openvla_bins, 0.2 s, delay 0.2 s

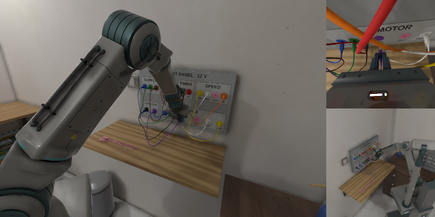R 93 60 823, 24 56 79, 90 17 -40, 10. Base. Camera 487, 2 -94 -34

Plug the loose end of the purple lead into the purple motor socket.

128 127 129 128 128 128 1 128 128 128
